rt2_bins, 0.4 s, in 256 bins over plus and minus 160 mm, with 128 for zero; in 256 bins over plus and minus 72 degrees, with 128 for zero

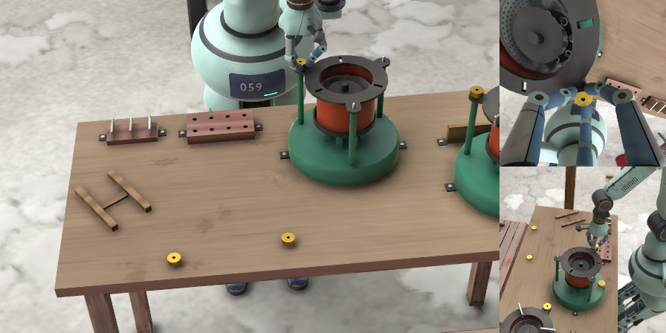R 277 89 230, 0 0 -100, -19 -98 0, 20, tips 0 -17 145, 18 1 145, -12 14 145. Base. Camera 1838 -93 1289, -75 2 -66, 8 100 -5

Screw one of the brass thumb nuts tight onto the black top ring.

0 128 128 128 128 128 122 245 128 122 132 139 129 135 123 137 134 128 128 128
